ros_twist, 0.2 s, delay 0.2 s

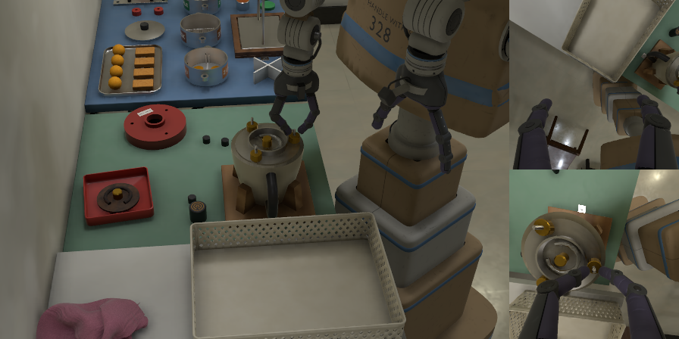R 284 -111 191, 0 0 -100, -90 44 0, 13, tips 0 -15 146, 0 15 147. L 332 223 381, 0 0 -100, 0 -100 0, 126, tips 0 75 146, 0 -74 147. Base. Camera 1102 774 1103, -47 -59 -65, -78 63 0

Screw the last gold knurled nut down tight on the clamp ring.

right_twist: {linear: {x: 0.003, y: -0.003, z: 0.000}, angular: {x: 0.02, y: 0.00, z: 2.23}}
right_gripper: {position: 0.012}
right_thumb: {thumb_x: 0.000, thumb_y: 0.000, thumb_z: 0.000}
right_index: {index_x: 0.000, index_y: 0.000, index_z: 0.000}
left_twist: {linear: {x: 0.000, y: 0.000, z: 0.000}, angular: {x: 0.00, y: 0.00, z: 0.00}}
left_gripper: {position: 0.126}
left_thumb: {thumb_x: 0.000, thumb_y: 0.000, thumb_z: 0.000}
left_index: {index_x: 0.000, index_y: 0.000, index_z: 0.000}
cmd_vel: {linear: {x: 0.000, y: 0.000}, angular: {z: 0.00}}
